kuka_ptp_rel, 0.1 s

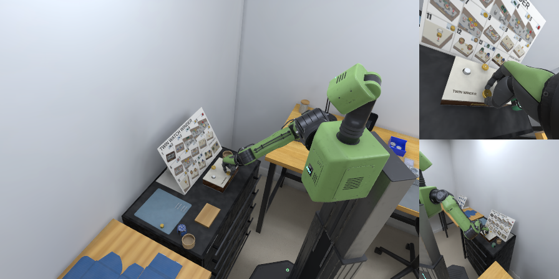R joints -31 45 109 -69 89, 296 -451 950, 0 -1 -100, 46 -89 1, 8, tips 9 30 124, 20 62 126, 7 44 69, -10 42 61. Torso joints 926. Base. Camera 602 623 2147, -14 -74 -66, -99 17 2

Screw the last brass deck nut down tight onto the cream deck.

GRIP(0.0)
SET_thumb({thumb_x 1.3, thumb_y 0.2, thumb_z -0.4})
SET_index({index_x -1.3, index_y 0.1, index_z 0.2})
